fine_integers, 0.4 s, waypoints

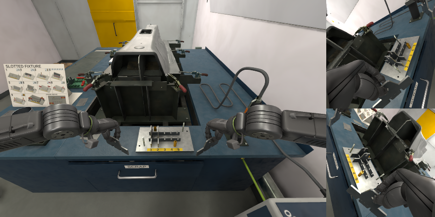R 424 -183 937, 1 0 -100, 86 50 1, 0, tips 13 33 105, 19 45 106, 4 45 105, -8 36 47, -18 35 43. L 424 188 937, 0 0 -100, -87 50 0, 0, tips 12 -33 105, 20 -46 105, 5 -46 105, -8 -36 47, -18 -35 43. Base. Head 0 40. Camera 138 0 1332, 76 0 -65, 0 -100 0
42413,-18294,93686,15615,27207,64,0,1302,3294,10481,1949,4522,10603,412,4542,10457,-811,3568,4691,-1841,3542,4260,42433,18778,93745,-15778,27161,21,11,1220,-3322,10451,2000,-4608,10525,463,-4577,10517,-809,-3560,4710,-1827,-3486,4272,0,0,0,7,6996

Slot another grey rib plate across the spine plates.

45086,-14681,93956,12605,28768,109,35,1502,5194,9681,1733,3320,10066,499,3784,10031,-820,3538,4713,-1816,3544,4255,42415,18751,93823,-15776,27159,19,0,1404,-5028,9817,1830,-3839,10230,443,-3708,10074,-817,-3529,4730,-1786,-3441,4319,2,-9,1,26,6991
